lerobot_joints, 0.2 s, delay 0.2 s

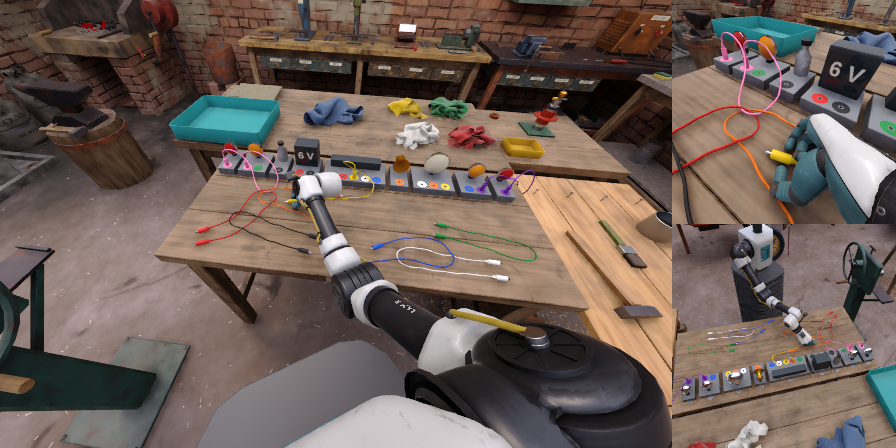R joints 41 -3 66 14 -59 23, 690 -130 800, 12 50 -86, 97 -24 0, 14, tips 17 26 106, 17 66 107, 6 44 74, -10 40 66, -21 39 59. Torso joints 297. Base. Camera 101 -34 1391, 57 -27 -78, -39 -92 3
{"j1.pos": 41.2, "j2.pos": -3.2, "j3.pos": 65.8, "j4.pos": 13.8, "j5.pos": -58.8, "j6.pos": 22.7, "grip.pos": 14, "thumb_x.pos": 17.0, "thumb_y.pos": 25.9, "thumb_z.pos": 106.4, "index_x.pos": 17.5, "index_y.pos": 65.7, "index_z.pos": 107.2, "middle_x.pos": 6.3, "middle_y.pos": 43.6, "middle_z.pos": 73.9, "ring_x.pos": -9.9, "ring_y.pos": 40.2, "ring_z.pos": 65.7, "little_x.pos": -21.3, "little_y.pos": 39.4, "little_z.pos": 59.4, "t1.pos": 297.1, "forward.pos": 0.0, "left.pos": 0.0, "turn_left.pos": 0.0}

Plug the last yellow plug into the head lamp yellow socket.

{"j1.pos": 41.1, "j2.pos": -3.3, "j3.pos": 65.3, "j4.pos": 13.7, "j5.pos": -58.2, "j6.pos": 22.6, "grip.pos": 12, "thumb_x.pos": 17.1, "thumb_y.pos": 27.5, "thumb_z.pos": 107.0, "index_x.pos": 17.1, "index_y.pos": 66.3, "index_z.pos": 107.8, "middle_x.pos": 6.1, "middle_y.pos": 43.5, "middle_z.pos": 74.8, "ring_x.pos": -9.9, "ring_y.pos": 40.1, "ring_z.pos": 65.8, "little_x.pos": -21.5, "little_y.pos": 39.2, "little_z.pos": 59.5, "t1.pos": 297.1, "forward.pos": 0.1, "left.pos": 0.3, "turn_left.pos": 0.0}
